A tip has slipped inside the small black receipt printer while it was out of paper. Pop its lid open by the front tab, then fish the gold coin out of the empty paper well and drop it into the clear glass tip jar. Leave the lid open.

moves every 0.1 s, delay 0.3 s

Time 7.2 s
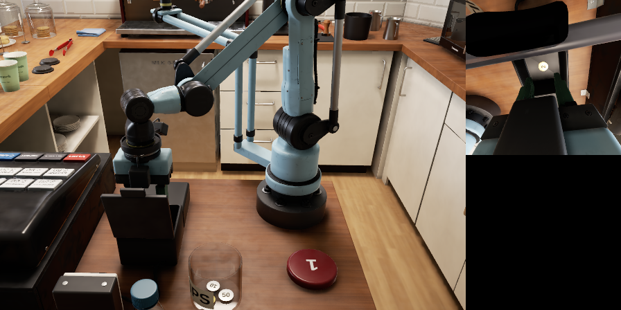C529 R460625407500600500400500503043

R500512500
hold
R500500500
hold
hold
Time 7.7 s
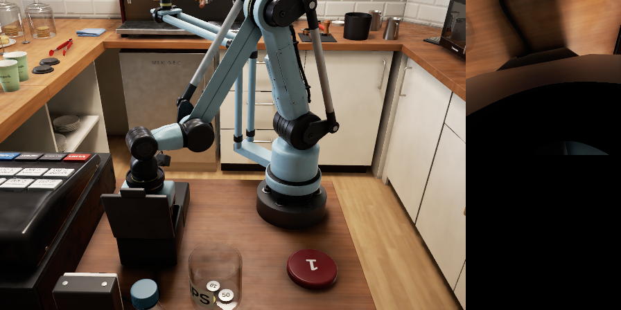C529 R460640407500600500400500503043

R500501500
R500503500
R500504500
R500504500
R500505500
R500505500
R500500500
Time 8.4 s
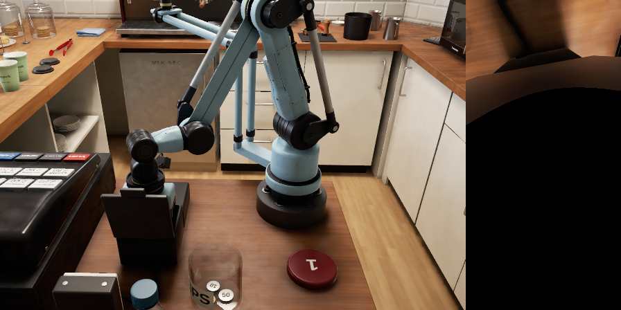C529 R460642407500600500400500503043

hold
hold
hold
hold
hold
R500500500500500500480
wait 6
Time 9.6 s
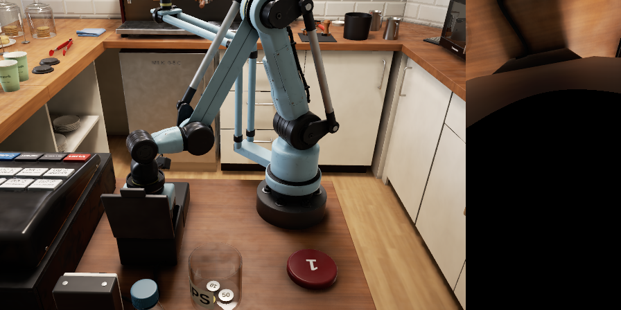C529 R460642407500600500400500503028

R500500500500500500495
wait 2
R500489500
R500477500
R500460500
R502450499
R508445499
R518449497
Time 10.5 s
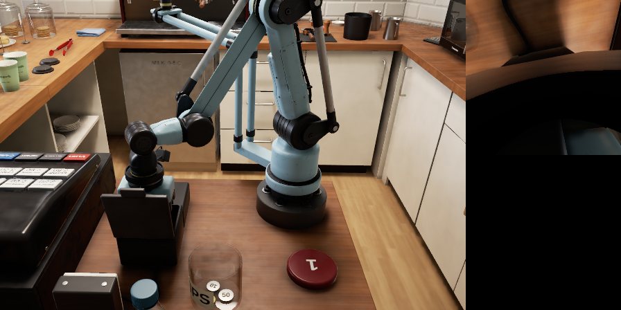C529 R460633407500600500400500503027

R534463495
R549479491
R556491488
R555495483
R544497470
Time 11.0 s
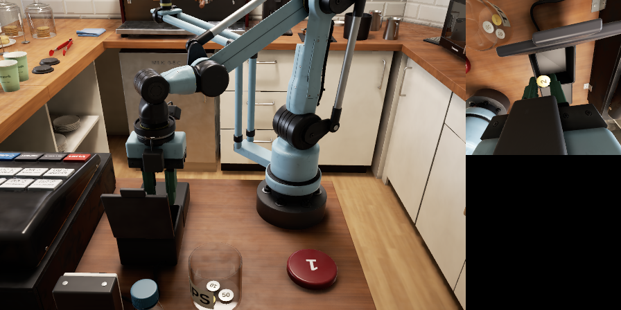C529 R473612405500600500400500503027

R529499456
R516504446
R508510446
R506515458
R505517474
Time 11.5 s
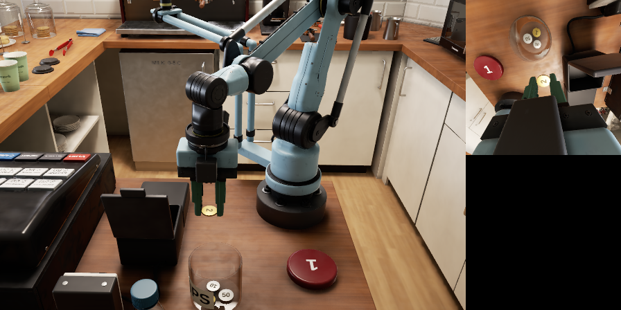C529 R491611389500600501400500503027

R504512488
hold
hold
hold
R500510500
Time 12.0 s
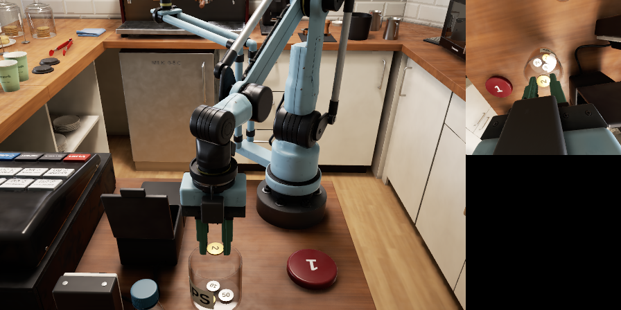C529 R493617377500600500400500503027

R500521500
R500533500
R500539500
R500539500
R500532500500500500510
R500520500
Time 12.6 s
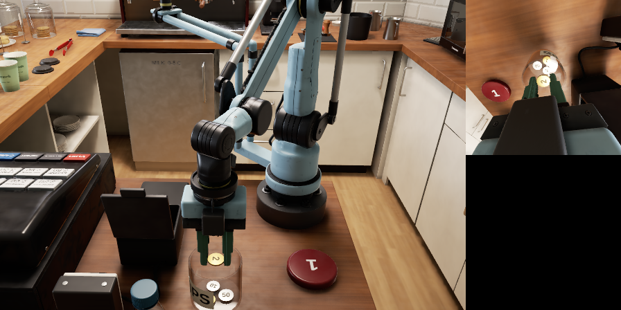C529 R493626376500600500400500503027

R500509500
hold
hold
R500500500
hold
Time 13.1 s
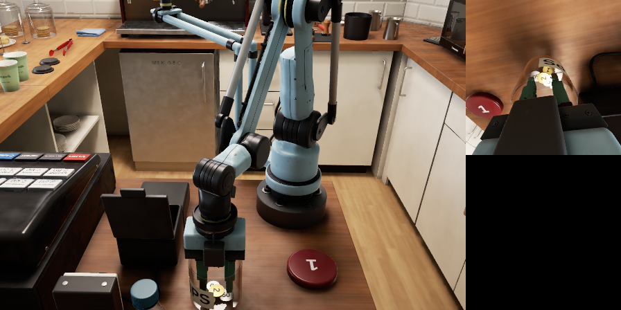C529 R493638376500600500400500503037

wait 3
R500493500
R500484500
R500471500
R500461500500500500511
R500455500
R500453500500500500534
R500453500
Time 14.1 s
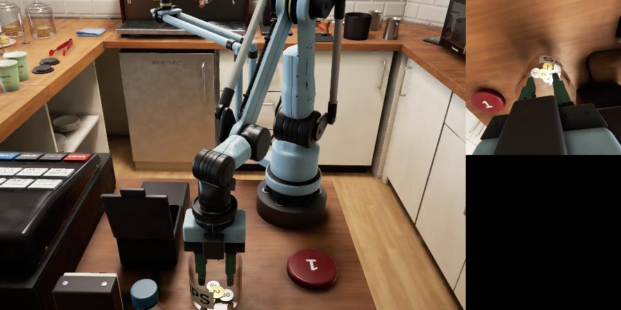C529 R493630376500600500400500503037

R500457500500500500539
R500467500
R500477500
R500489500
R500496500
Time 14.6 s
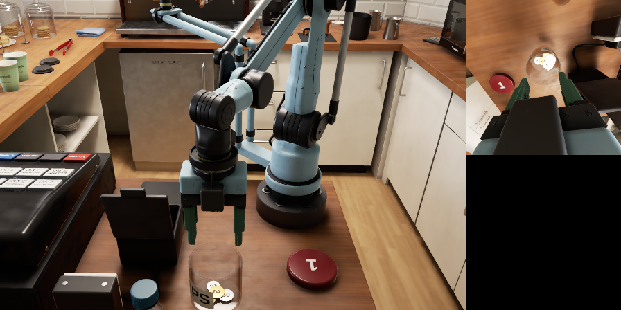C529 R493607376500600500400500503077

hold
hold
hold
hold
hold
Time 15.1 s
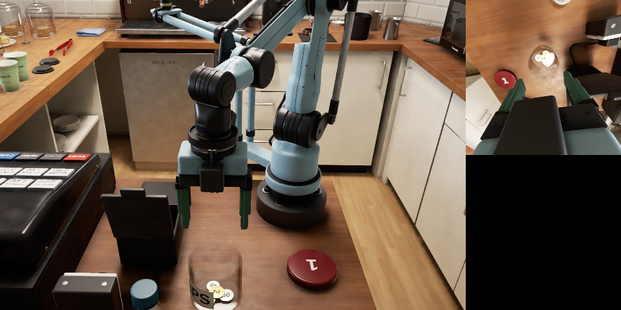C529 R493603376500600500400500503080

hold
hold
hold
hold
hold
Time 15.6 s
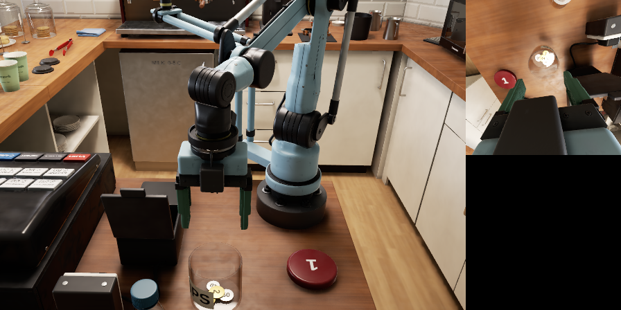C529 R493603376500600500400500503080

done
